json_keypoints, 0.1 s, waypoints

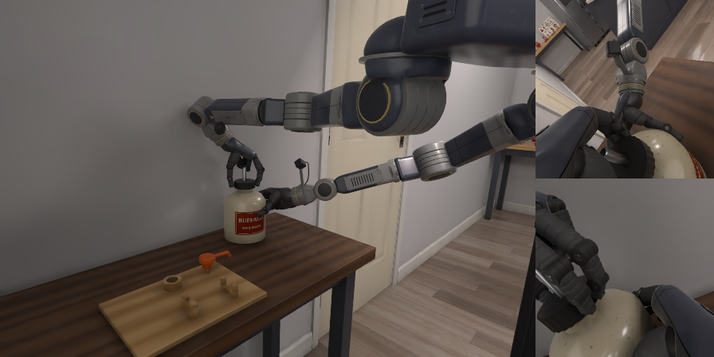R 592 281 89, -5 91 -40, 100 5 0, 96, tips 15 -21 119, 21 112 121, 4 111 123, -12 110 120, -28 103 103. L 589 303 175, 0 0 -100, 4 100 0, 61, tips 15 -8 125, 24 -84 126, 6 -84 125, -10 -42 56, -22 -42 51. Base. Camera -332 590 415, 91 -36 -23, -36 -93 1
{"right": {"points": [597.4, 171.3, 137.7, 534.0, 278.1, 89.4, 649.9, 283.7, 89.0], "thumb": [15.5, -20.6, 118.7], "index": [21.4, 112.5, 121.2], "middle": [4.0, 110.9, 123.0], "ring": [-12.5, 109.7, 119.7], "little": [-28.3, 102.8, 103.2]}, "left": {"points": [589.4, 303.4, 294.7, 590.9, 343.4, 174.5, 587.2, 262.3, 174.9], "thumb": [14.6, -8.2, 124.5], "index": [24.3, -84.5, 125.6], "middle": [6.2, -84.4, 125.3], "ring": [-9.8, -41.7, 56.1], "little": [-21.8, -41.8, 50.5]}, "base": [0.0, 0.0, 0.000]}

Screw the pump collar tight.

{"right": {"points": [596.6, 172.3, 138.3, 533.2, 278.5, 88.9, 649.0, 284.6, 89.3], "thumb": [13.6, -16.2, 120.0], "index": [21.3, 107.3, 123.0], "middle": [3.9, 110.0, 122.9], "ring": [-12.4, 110.1, 119.9], "little": [-28.3, 102.9, 103.2]}, "left": {"points": [589.5, 303.2, 295.3, 588.1, 346.2, 175.0, 590.0, 259.0, 175.5], "thumb": [14.6, -4.6, 124.5], "index": [24.3, -88.0, 125.6], "middle": [6.2, -88.0, 125.3], "ring": [-9.8, -40.7, 57.5], "little": [-21.4, -41.8, 50.5]}, "base": [0.3, -0.4, -0.001]}
